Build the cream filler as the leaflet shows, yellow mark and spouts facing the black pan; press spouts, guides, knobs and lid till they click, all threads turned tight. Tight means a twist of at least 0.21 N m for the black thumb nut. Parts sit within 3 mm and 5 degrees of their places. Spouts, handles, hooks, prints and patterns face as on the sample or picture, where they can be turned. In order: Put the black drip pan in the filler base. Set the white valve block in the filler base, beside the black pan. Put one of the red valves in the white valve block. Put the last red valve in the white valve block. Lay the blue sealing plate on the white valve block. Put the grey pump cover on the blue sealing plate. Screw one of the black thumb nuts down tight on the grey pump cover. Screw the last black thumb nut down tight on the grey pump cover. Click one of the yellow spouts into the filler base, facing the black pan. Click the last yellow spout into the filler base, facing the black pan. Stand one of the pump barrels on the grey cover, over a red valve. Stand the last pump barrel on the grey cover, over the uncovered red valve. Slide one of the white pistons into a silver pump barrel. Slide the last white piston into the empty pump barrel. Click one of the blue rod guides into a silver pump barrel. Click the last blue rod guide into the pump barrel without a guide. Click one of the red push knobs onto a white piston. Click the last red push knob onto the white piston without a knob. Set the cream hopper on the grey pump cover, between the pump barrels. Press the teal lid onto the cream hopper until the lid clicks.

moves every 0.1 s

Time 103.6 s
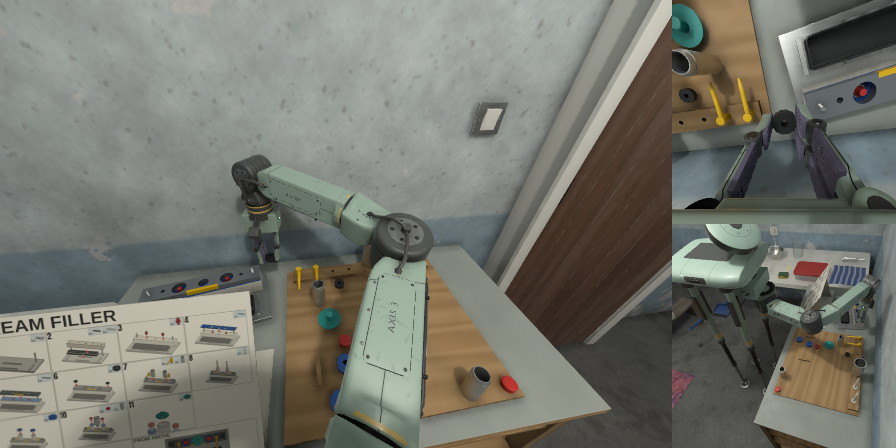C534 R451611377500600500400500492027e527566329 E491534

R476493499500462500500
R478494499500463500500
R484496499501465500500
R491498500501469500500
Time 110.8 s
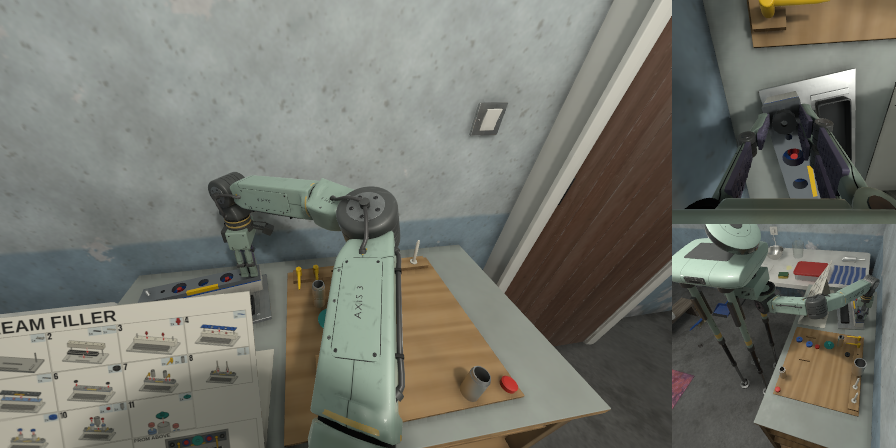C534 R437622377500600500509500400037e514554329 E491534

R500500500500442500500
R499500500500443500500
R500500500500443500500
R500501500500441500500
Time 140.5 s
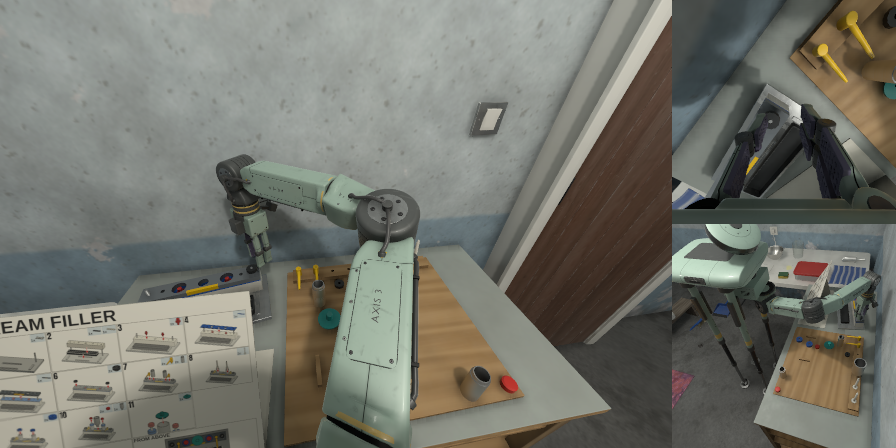C534 R444611377500600500578500437042e520554327 E491534

R529504500500484500500
R539506500500481500500
R549508500500478499500
R554509499500477500500
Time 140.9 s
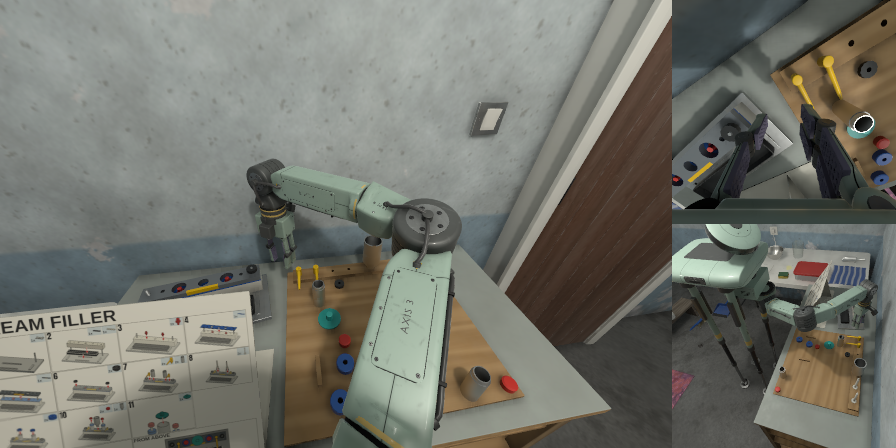C534 R461614376500600500592500461042e534556323 E491534

R556509499499476500500
R555509500499476500500
R552509500500477500500
R547508499500479499500
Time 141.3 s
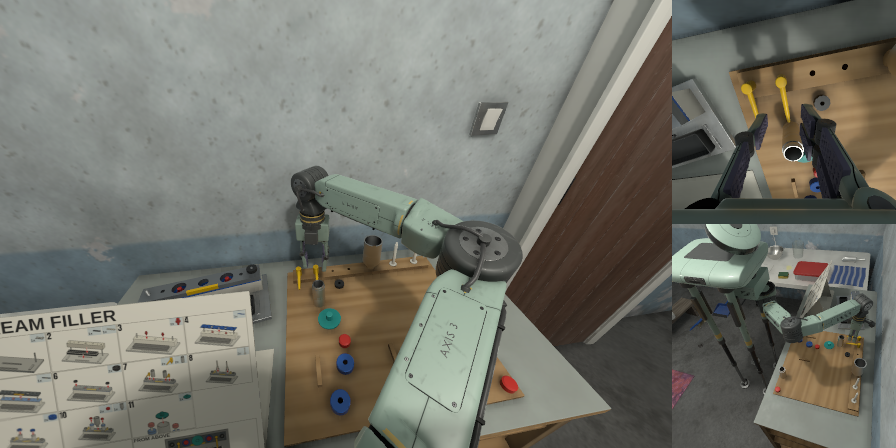C534 R485618376499600500600501496042e551561314 E491534

R540506499500481499500
R528505500500484500500
R519506500500487500500
R516512500500492499500
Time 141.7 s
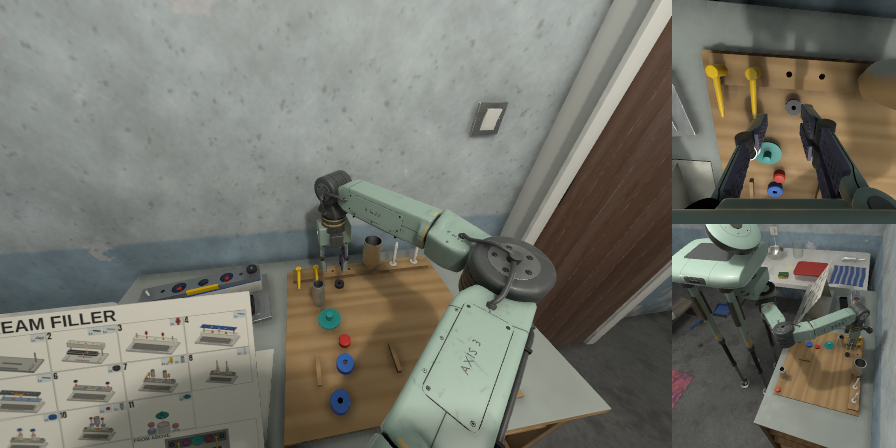C534 R499621376499600500597501523042e559564308 E491534

R516520500e508513496
R511520500
R503514500500500500500
R500507500
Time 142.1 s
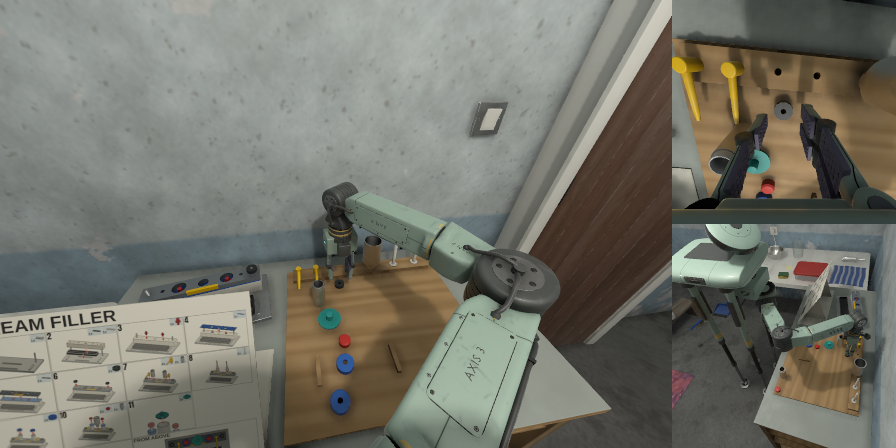C534 R503628376500600500597500524042e561568307 E491534

hold
hold
hold
R500505500
R500512499
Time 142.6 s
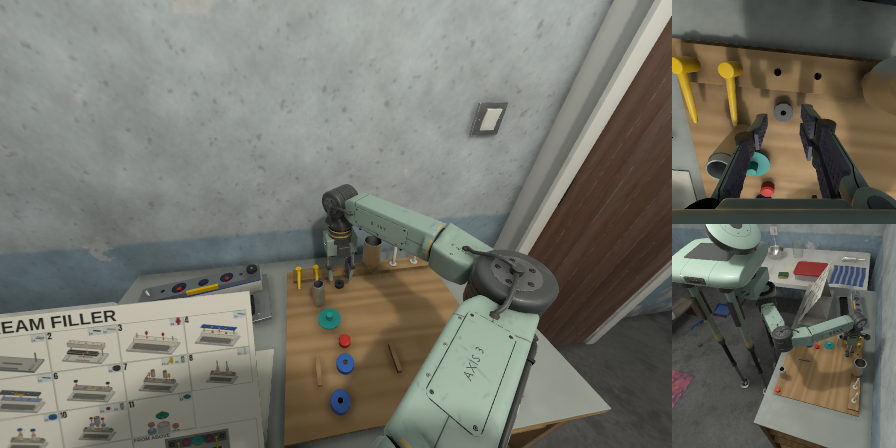C534 R503630376500600500597500524042e561569307 E491534

R500518499500501500500
R500521500
R500517500
R500510500
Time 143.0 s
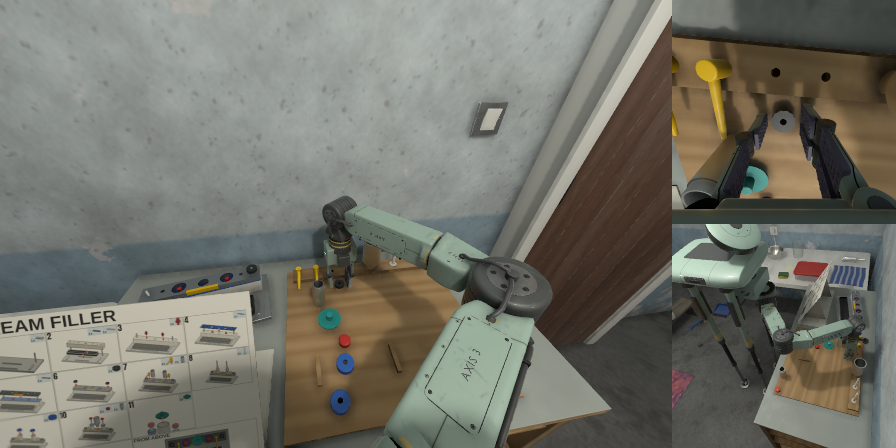C534 R503638375500600500597500523042e562573307 E491534

R499504500
hold
hold
R500500500500500500478
hold
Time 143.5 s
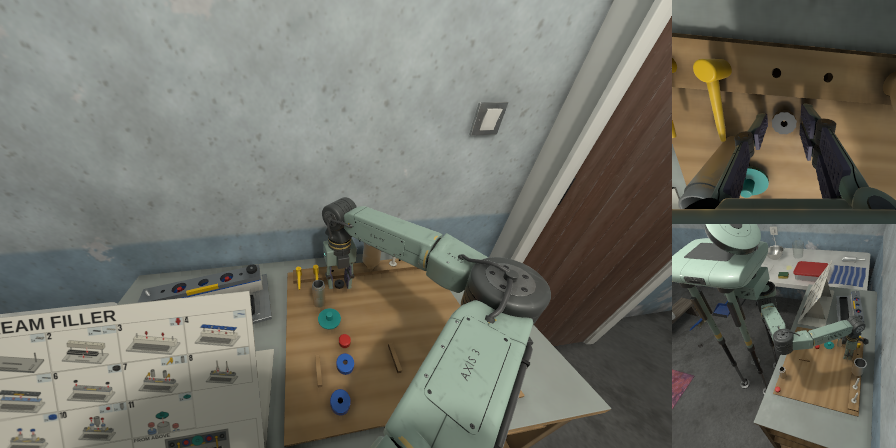C534 R503638376500600500597500523042e562573307 E491534

hold
hold
hold
hold
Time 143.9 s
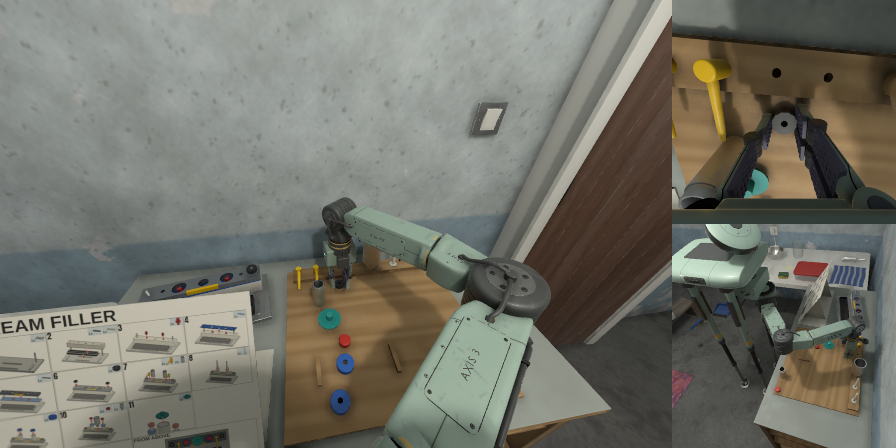C534 R503638376500600500597500523028e562573307 E491534

hold
R500500500500500500491
hold
hold
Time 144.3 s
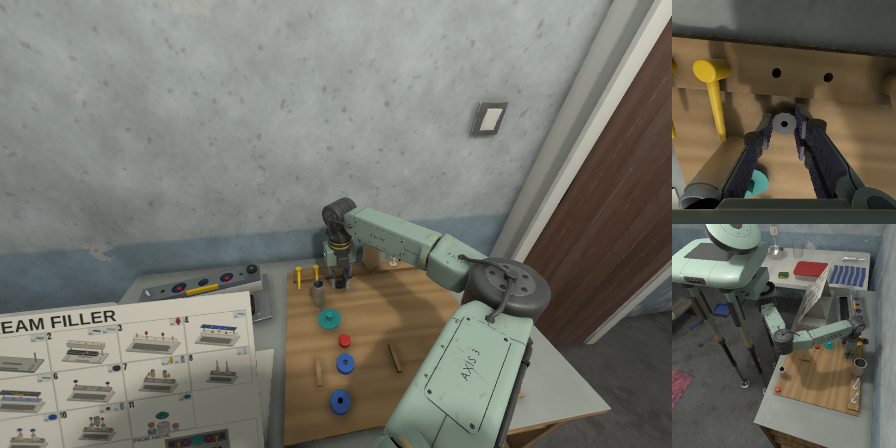C534 R503638376500600500597500523027e562573307 E491534

hold
hold
R500494500
R500487500
R501475500
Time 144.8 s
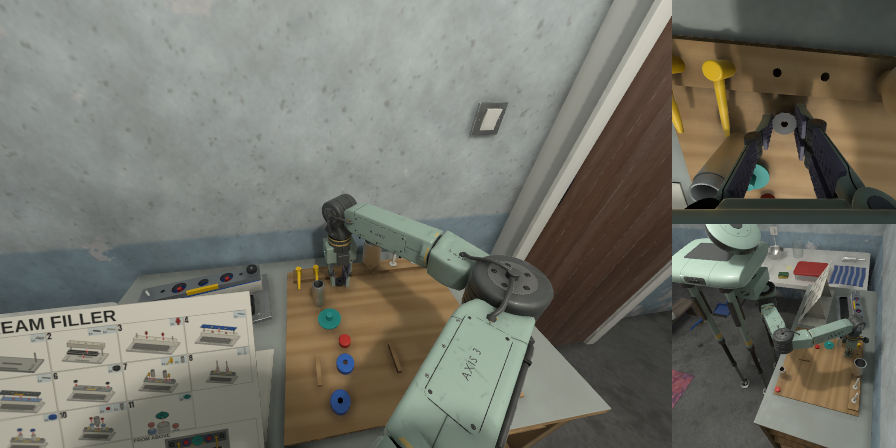C534 R503636376500600500597500523027e562572307 E491534

R501465500
R500460500
R500461500
R499466500
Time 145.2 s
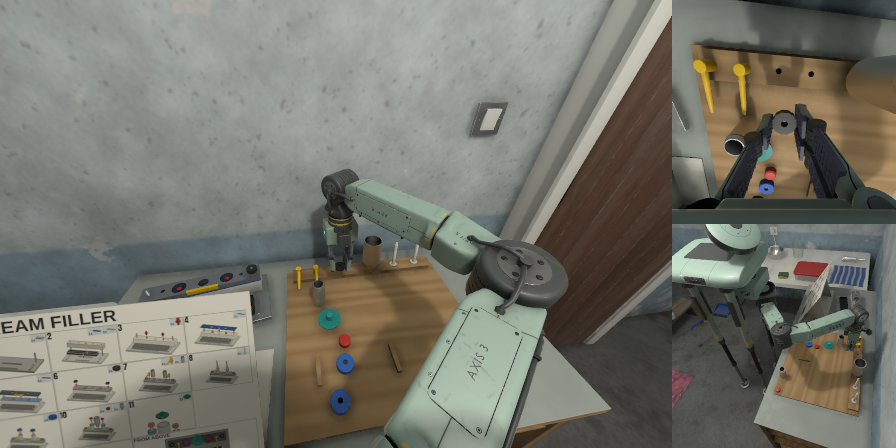C534 R503618376500600500597500523027e561564306 E491534

R500475500
R500483500
R500490500
R500495501
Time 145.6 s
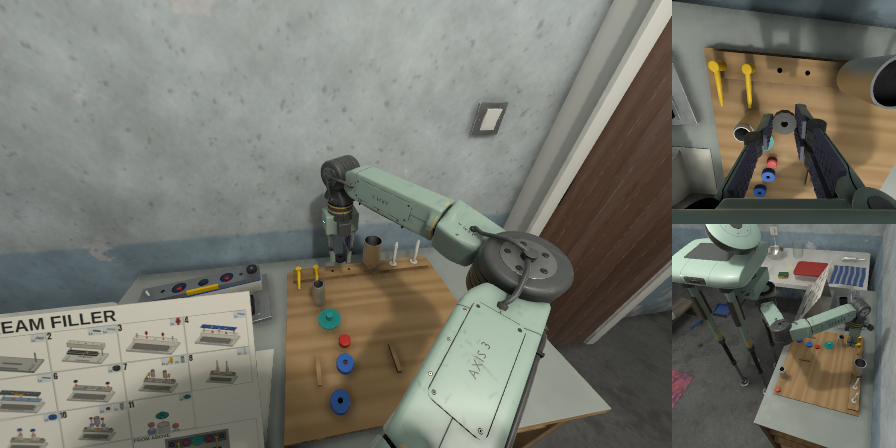C534 R503611376500600500597500523027e559560306 E491534

hold
R500500500
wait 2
B498503500
B495509500
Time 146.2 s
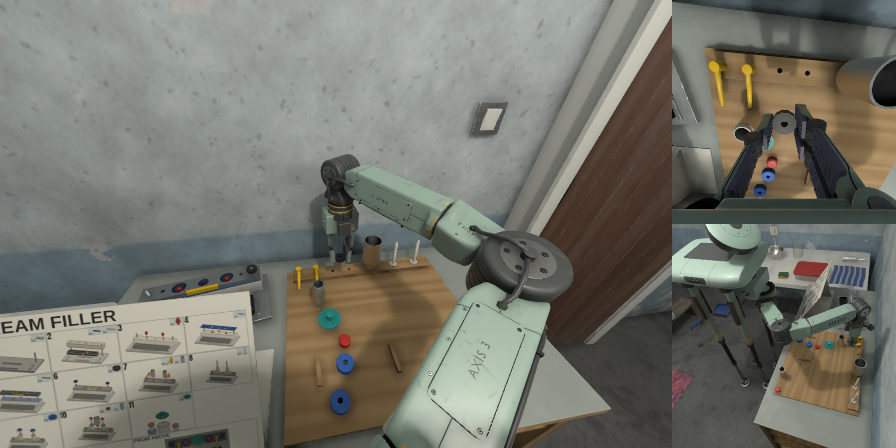C534 R503611376500600500597500523027e559559306 E491534

B492516500
B489522499
B487527499
B485532500
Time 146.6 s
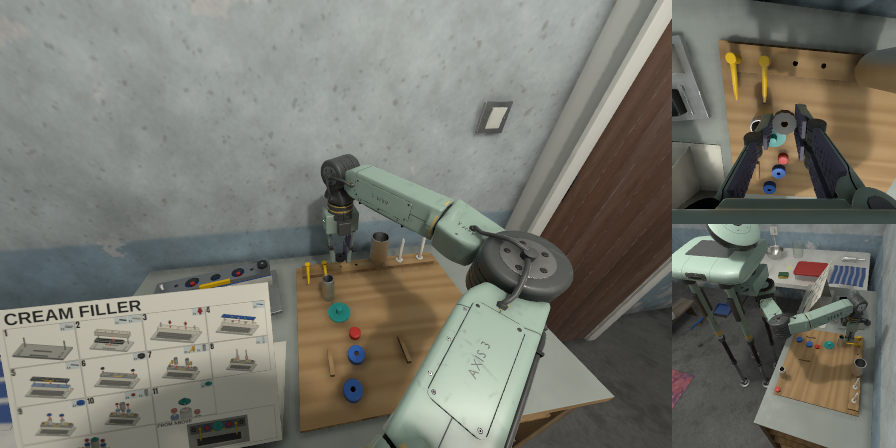C534 R503611376500600500597500523027e558560305 E491534

B482536500
B481538499
B480540499
B480540499
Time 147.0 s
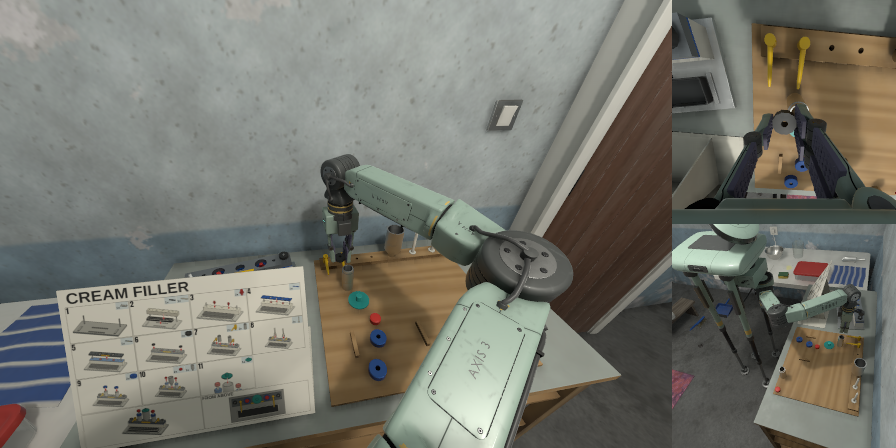C534 R503611376500600500597500523027e559560306 E491534

B480539499
B482537500
B483535500
B484532499
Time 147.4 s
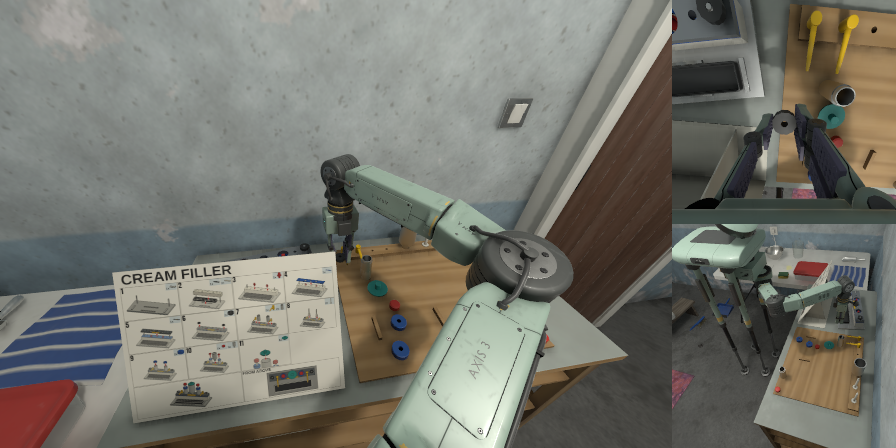C534 R503611376500600500597500523027e559559306 E491534

B486528499
B489522500
B492516500
B495510500
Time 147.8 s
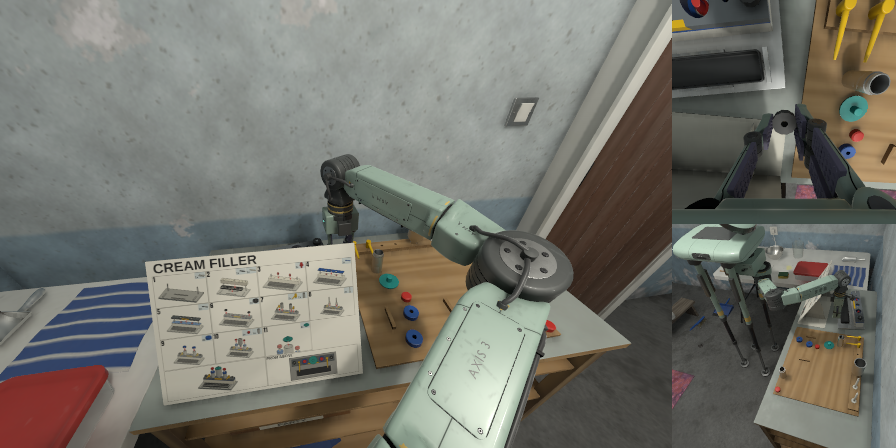C534 R503611376500600500597500523027e560559306 E491534

hold
hold
hold
hold
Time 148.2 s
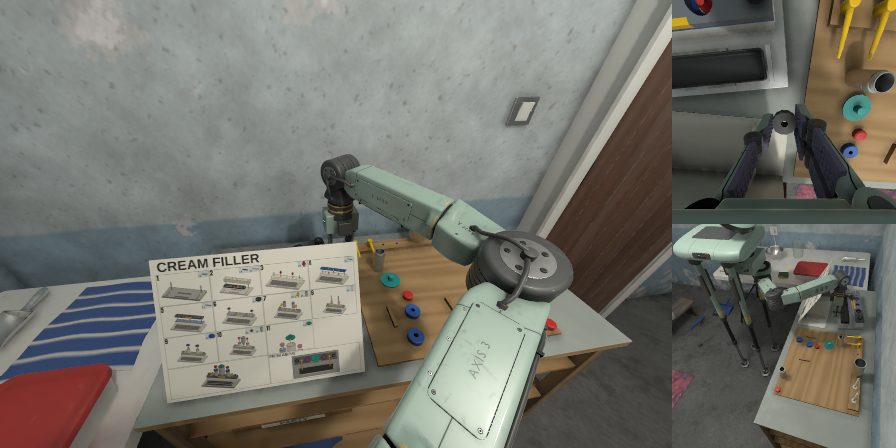C534 R503611376500600500597500523027e559559306 E491534

hold
hold
R499500500
R493500501500496500500
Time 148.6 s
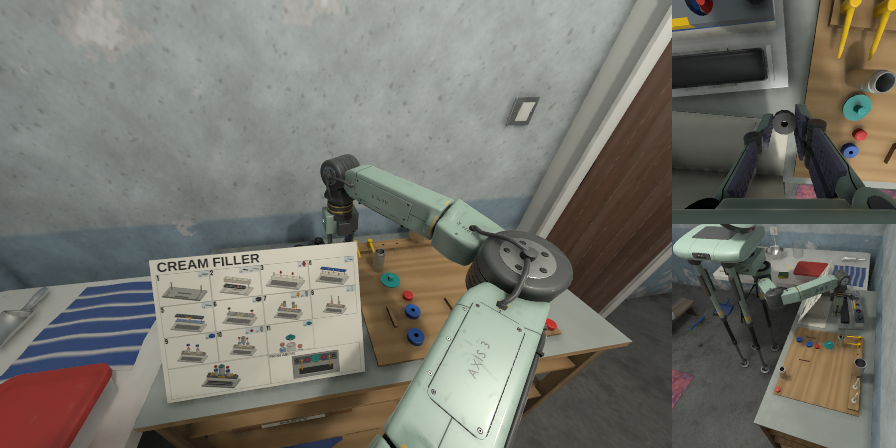C534 R502611376500600500597500523027e559560306 E491534

R483499503500491500500
R469499505500485500500
R458498506500479500500
R450498508500475500500
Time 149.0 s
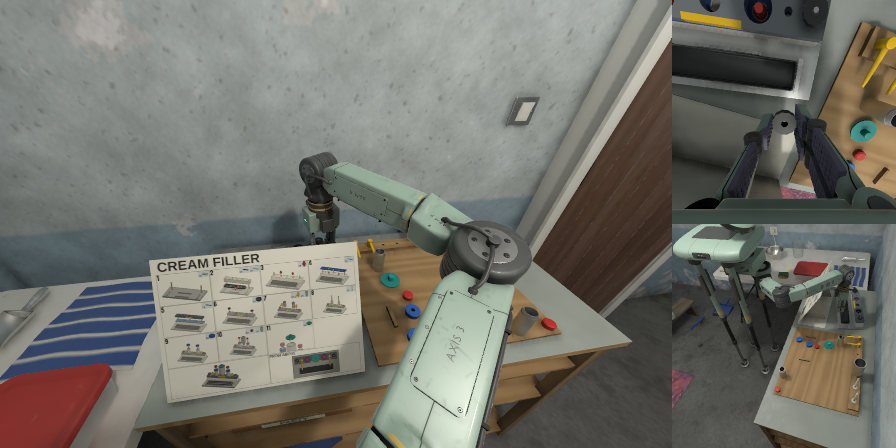C534 R488610378500600500588500548027e552560312 E491534

R448498509501474500500
R449498508501474500500
R448497508500473501500
R448498508500473501500
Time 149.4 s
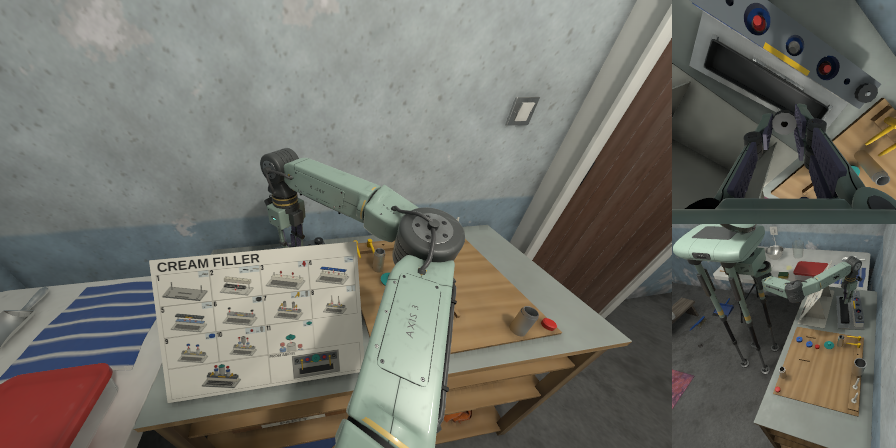C534 R465609382500600499562500578027e536561323 E491534

R448498508501474500500
R449498508501474500500
R449498508500474500500
R449499508500474501500
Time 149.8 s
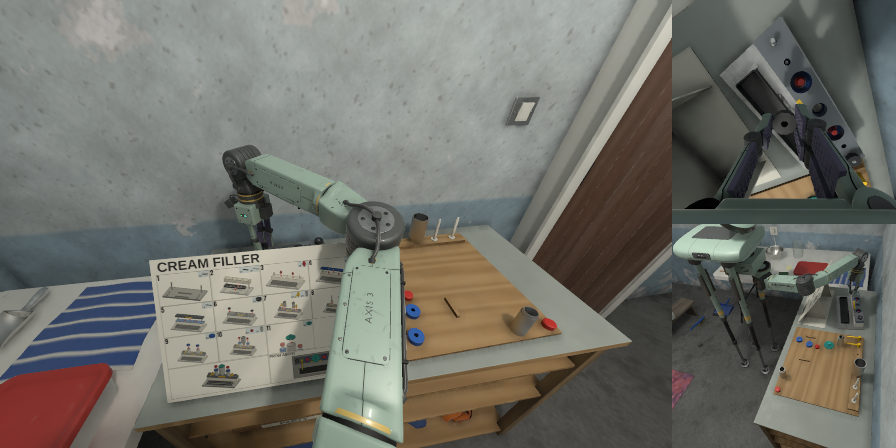C534 R446608385500600499532500595027e516562331 E491534

R452498507501475501500
R460498506501479500500
R469498505501483500500
R480500504501486501500
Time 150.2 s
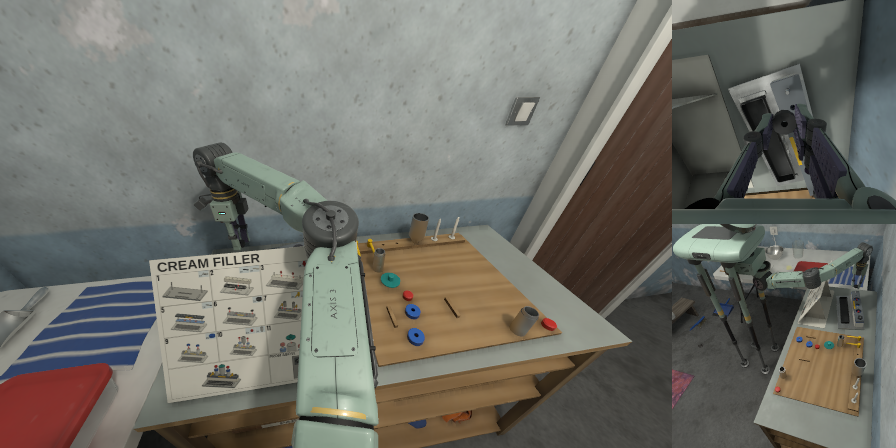C534 R427608388500600500497500600027e497562333 E491534

R487502503501488501500
R487510502
R486518502500498500500
R491518502
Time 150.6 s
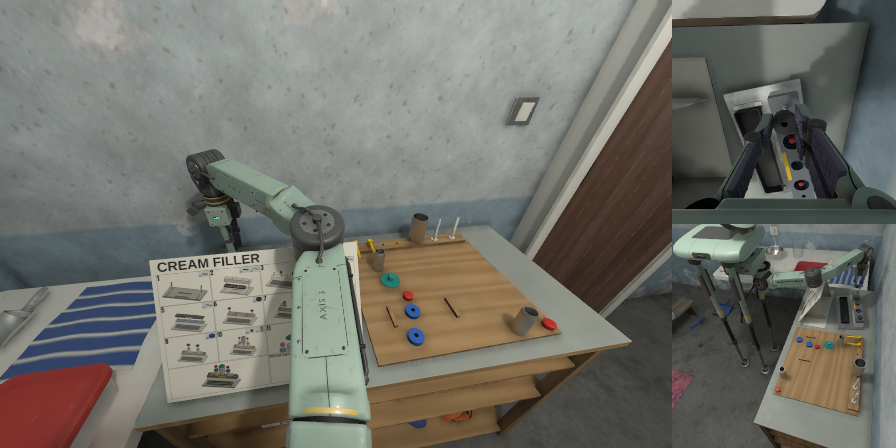C534 R421613389500600500488500599027e492565333 E491534

R497513501
hold
hold
R500500500
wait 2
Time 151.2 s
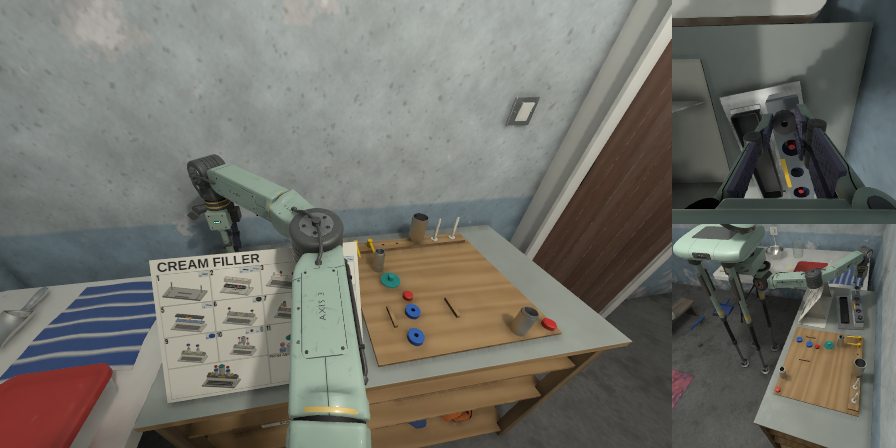C534 R421615389500600500488500599027e491567334 E491534

Re499493499
Re499485497
Re499482496
Re498481495
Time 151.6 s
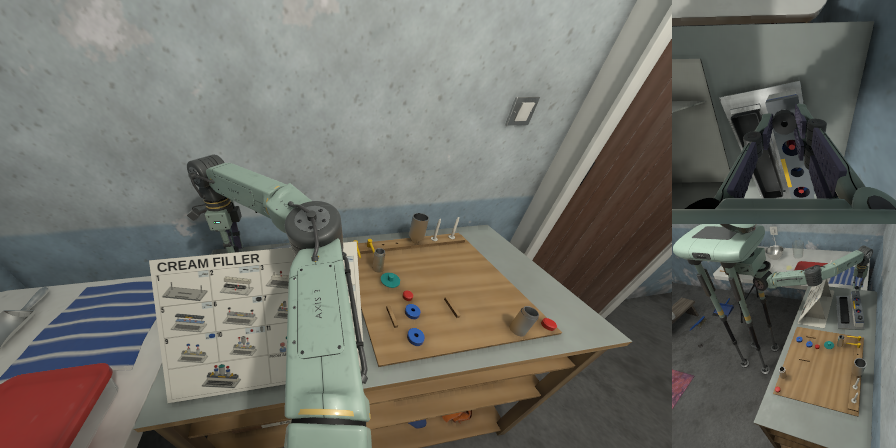C534 R421615389500600500488500599027e491562333 E491534

hold
hold
hold
hold
R501501500
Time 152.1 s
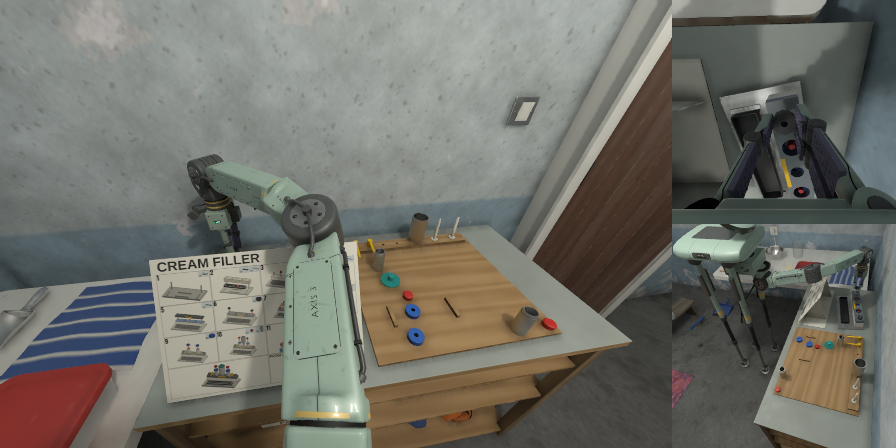C534 R421615389500600500488500599027e491559332 E491534

R501502499
R501503499
R501503500
R501503500
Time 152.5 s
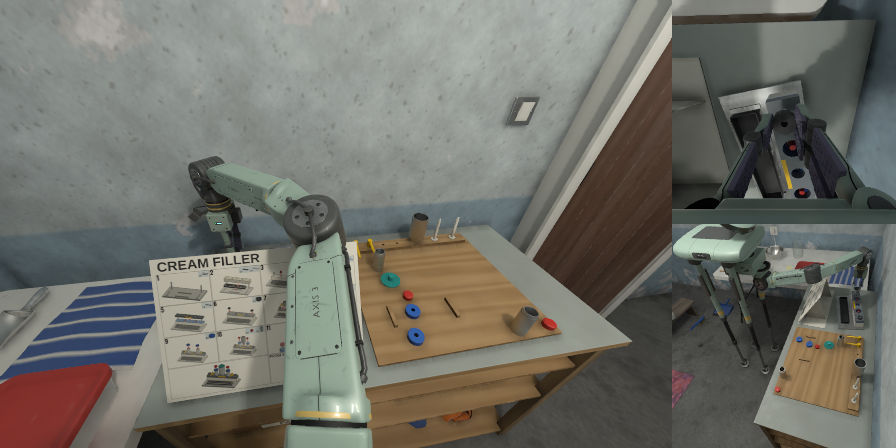C534 R421616389500600500488500599027e491559332 E491534

R500504500
R500505500
R500506500
R500506500
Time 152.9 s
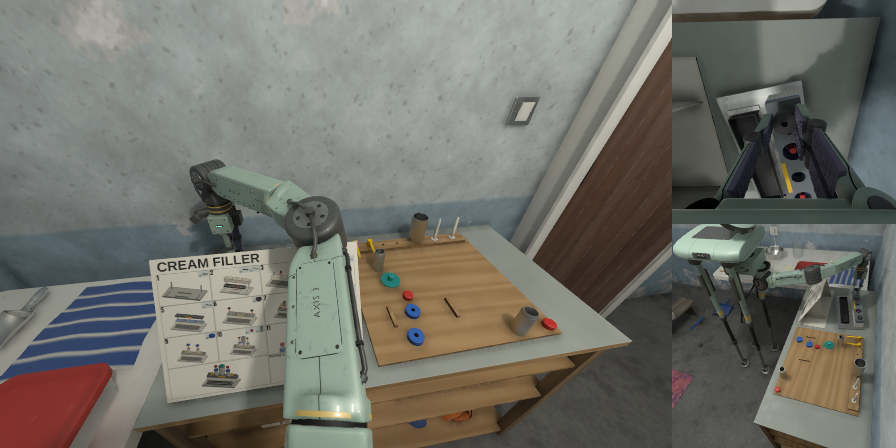C534 R421619389500600500488500599027e492560332 E491534

R500505500
R500505500
R500505500
R500506500
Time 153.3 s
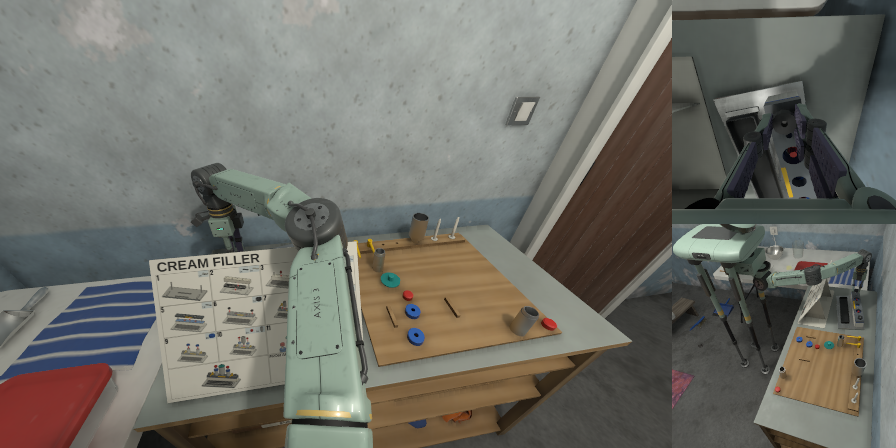C534 R421621389500600500488500599027e492561333 E491534

R500505500
R500503500
hold
hold
R500502500500522500500e499494499
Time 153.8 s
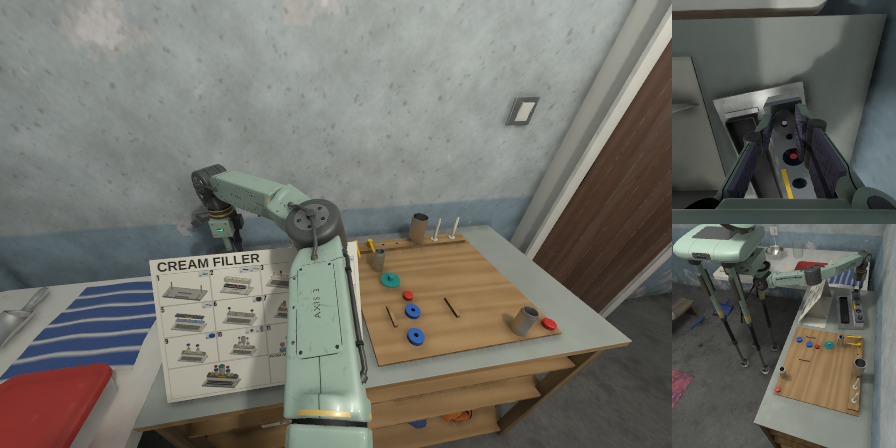C534 R421621389500600500492500600027e492561333 E491534

R500501501500544500500
R500501501500553500500
R500501501500553500500
R500501501500554500500
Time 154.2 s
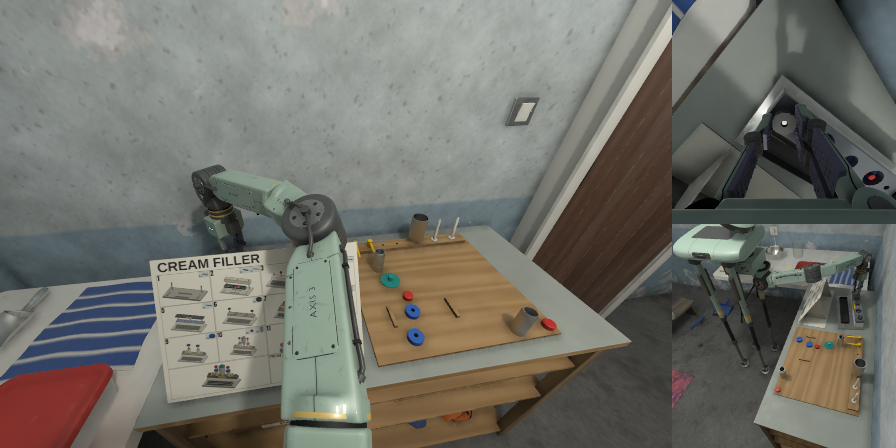C534 R421622389500600500564500576027e491559332 E491534

R500501501500553500500
R500501501500553500500
R500501501500554500500
R501501501500553500500
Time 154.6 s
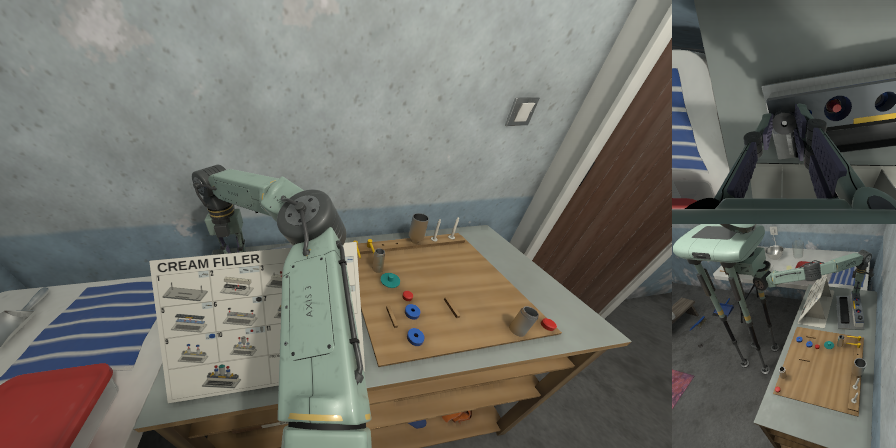C534 R421622389500600500600500506027e490556331 E491534

R501501501500552500500
R501501501500553500500
R500501501500552500500
R500501500500553500500
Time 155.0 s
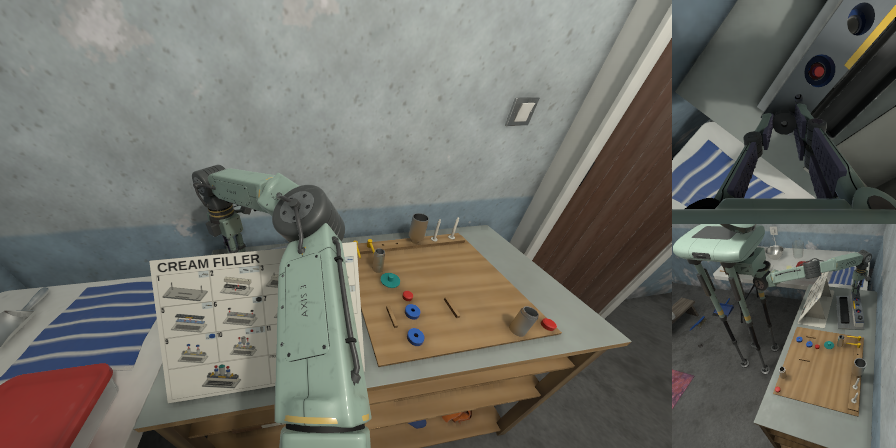C534 R421622389500600500581500441027e489554330 E491534

R501501500500554500500e499499500
R501501500500553500500
R501501500500553500500
R501501500500553500500
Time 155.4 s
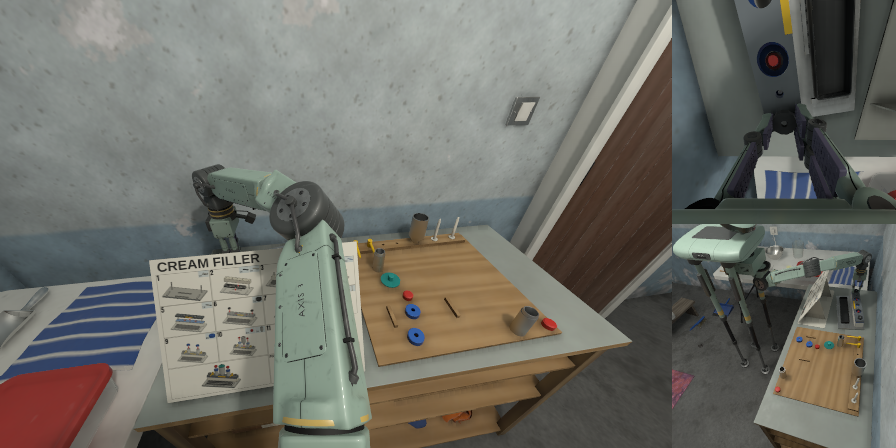C534 R421621389500600500504500400027e489552329 E491534

R501501500500550500500
R501501500500531500500
R500500500500512500500
hold
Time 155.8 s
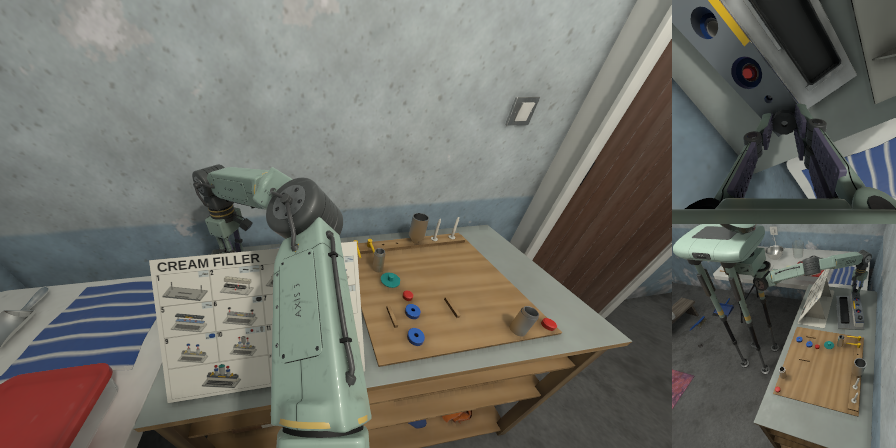C534 R422621389500600500466500406027e488550329 E491534

hold
R501500500500499500510
hold
R500500500
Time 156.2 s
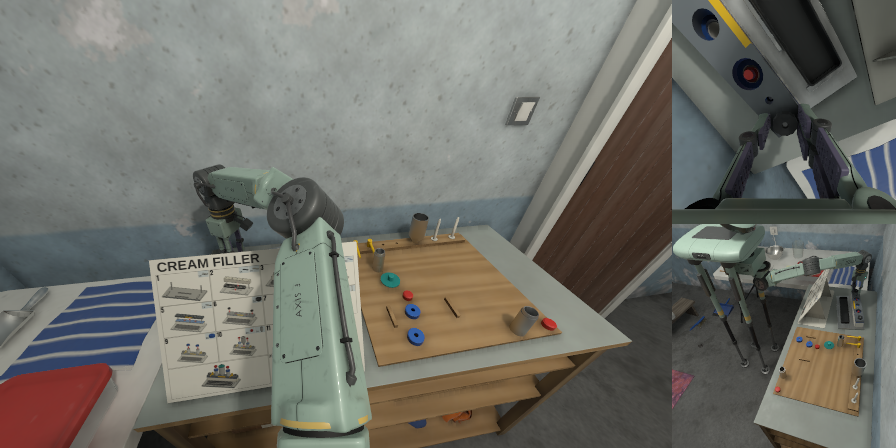C534 R422622389500600500467500406037e488550329 E491534

R499500500
R499500500500496500500
R499500500500476500500
R499500500500454500500
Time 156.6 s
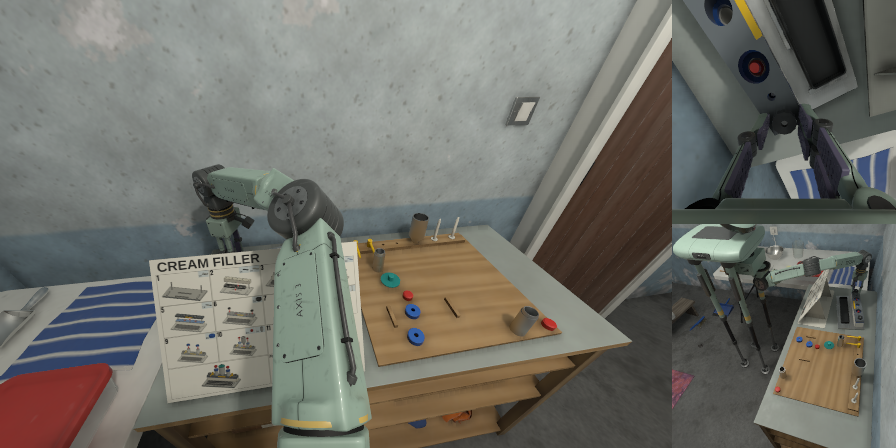C534 R421622389500600500482500402037e488551329 E491534

R500501501500444500500
R500500501500442500500
R500500500500442500500
R500500499500443500500
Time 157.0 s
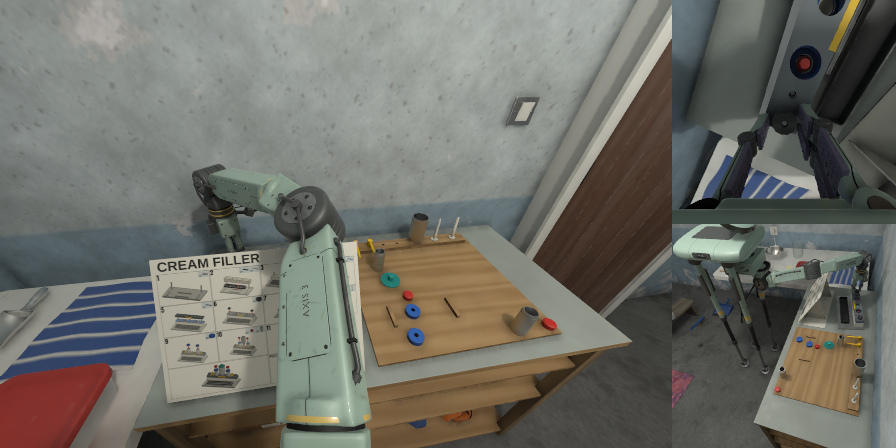C534 R421621389500600500562500422037e490554330 E491534

R499501499500441500500
R499500500500442500500
R500500500500441500500
R500500500500443500500
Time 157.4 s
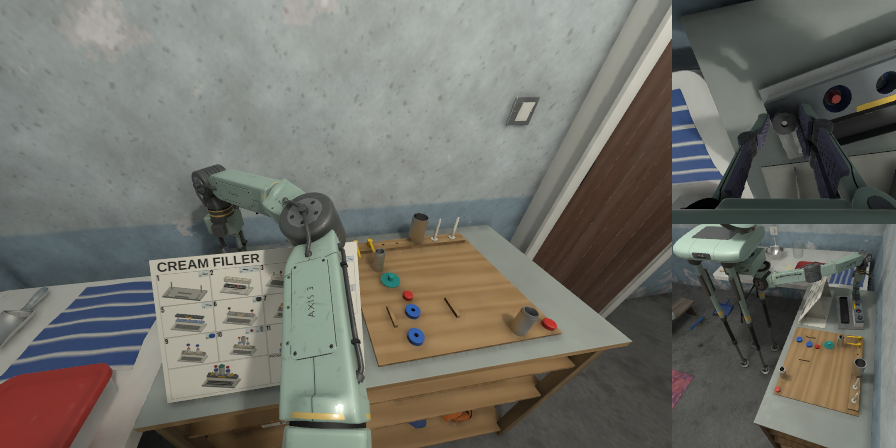C534 R421622389500600500600500497037e491558332 E491534

R501500500500441500500
R500500500500442500500
R500500499500442500500
R500500499500443500500
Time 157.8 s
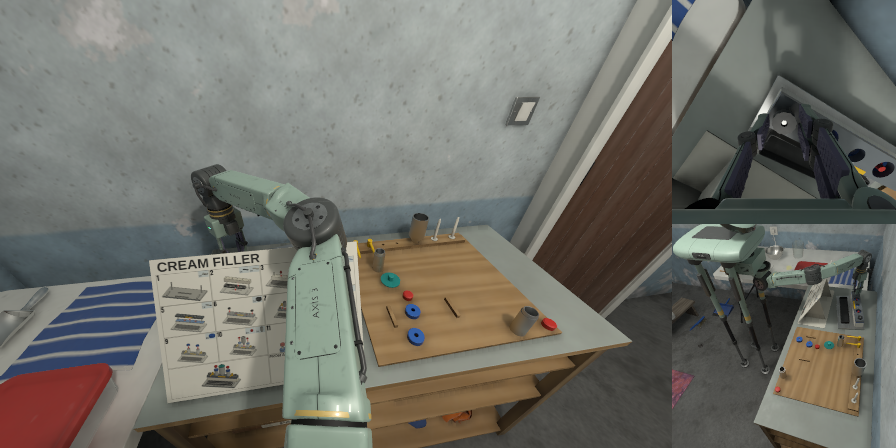C534 R421621389500600500557500582037e492561332 E491534

R501500500500442500500
R500501500500441500500
R500500500500441500500
R500500500500443500500
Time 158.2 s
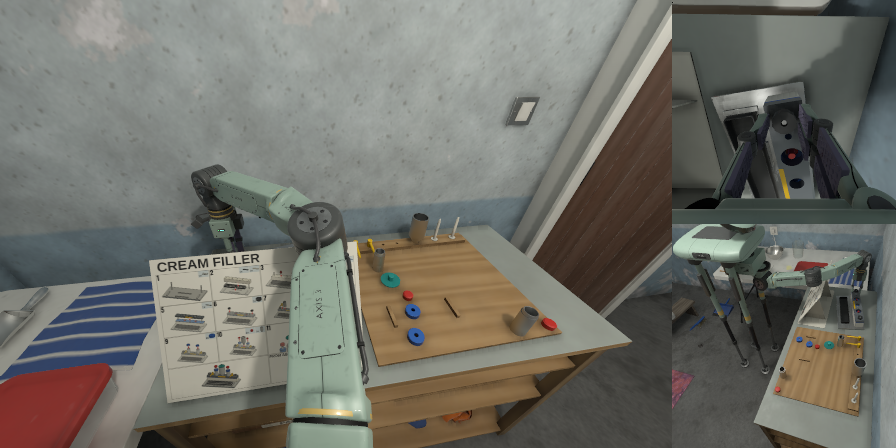C534 R421621389500600500473500596037e492563333 E491534

R500500500500441500500
R500500500500443500500
R500500500500442500500
R501501500500441500500
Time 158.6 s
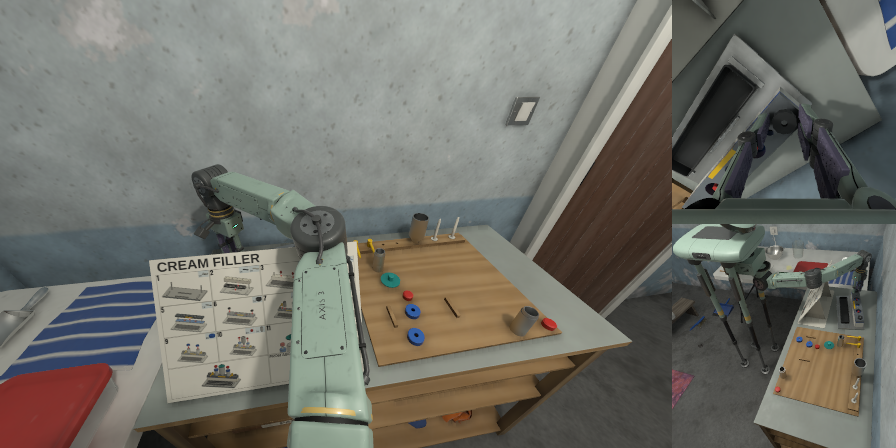C534 R421622389500600500409500541037e493565334 E491534

R501500500500442500500
R500500501500443500500
R500500501500441500500
R500500500500445499500
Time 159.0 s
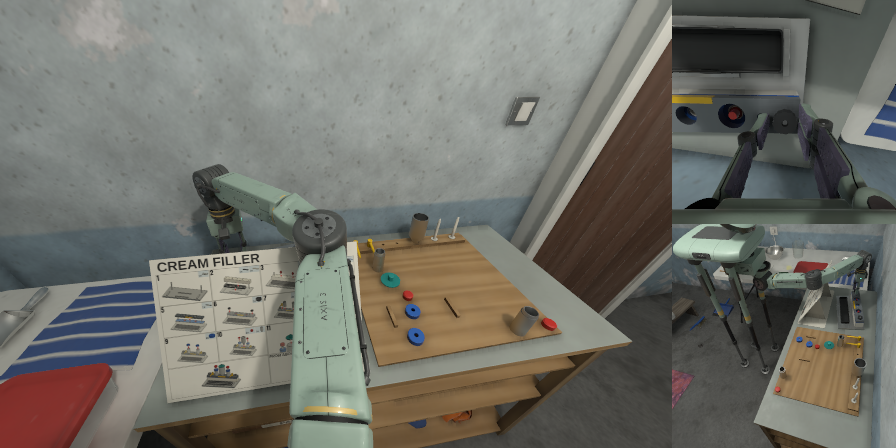C534 R422622389500600500410500457037e493567334 E491534

R500500500500466499500
R499500500500488500500
hold
hold
R500500500500500500483
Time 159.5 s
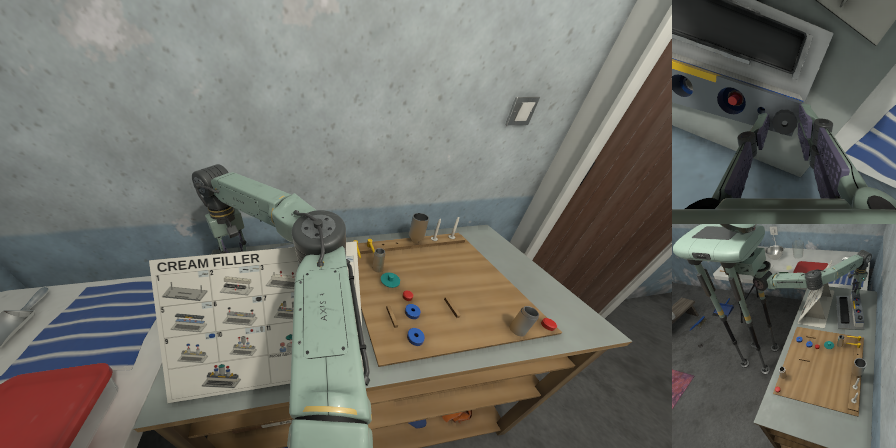C534 R421622389500600500420500440037e493568334 E491534

hold
hold
hold
hold
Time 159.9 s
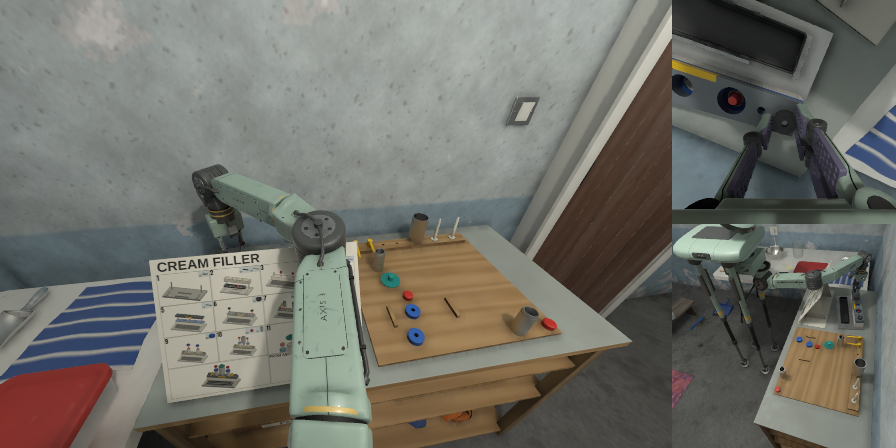C534 R421622389500600500420500440028e493568334 E491534

hold
hold
hold
R500500500500504500500
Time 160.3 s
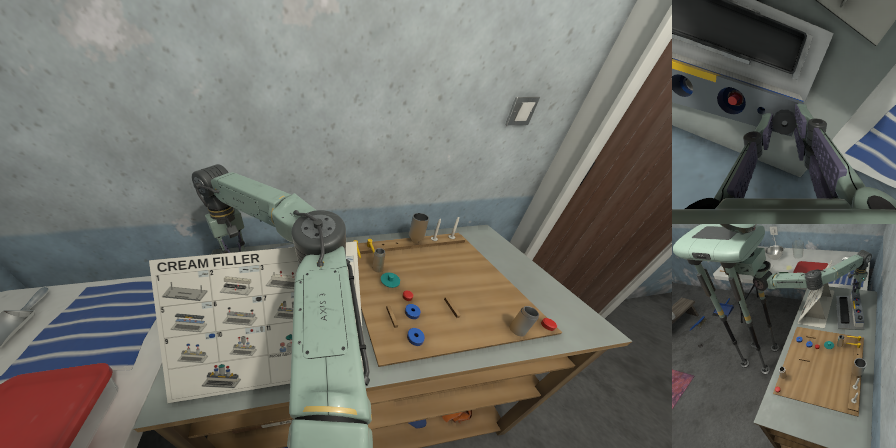C534 R421622389500600500420500440027e493568334 E491534

R500500500500524500500e500495499
R500500500500546500500
R500500500500556500500
R500500500500558500500
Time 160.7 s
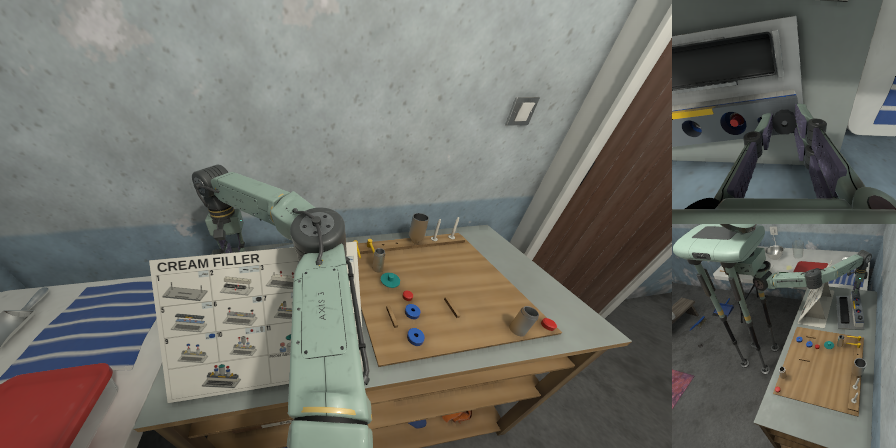C534 R421622389500600500402500482027e493566334 E491534

R500500500500559500500
R500500500500558500500
R500500500500558500500
R500500500500559500500
